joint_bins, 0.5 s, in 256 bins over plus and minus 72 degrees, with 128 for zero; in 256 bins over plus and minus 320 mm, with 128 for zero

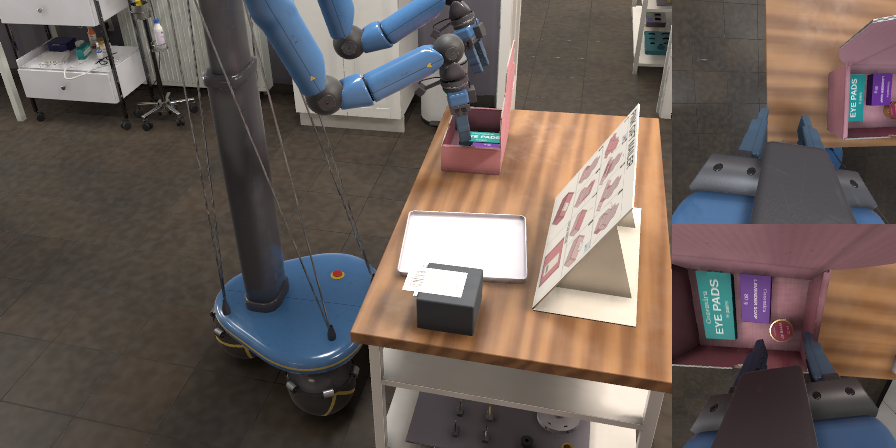R joints -23 15 95 -4 -101 7, 526 -40 95, 18 0 -98, 25 -97 4, 52. L joints 12 7 114 10 -99 -20, 531 274 146, 39 -9 -92, -20 -98 1, 44. Torso joints 763. Base. Camera 738 -1763 990, -26 79 -56, 96 27 -8

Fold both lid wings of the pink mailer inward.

162 117 161 163 133 58 121 139 146 113 175 118 56 119 128 128 128 128
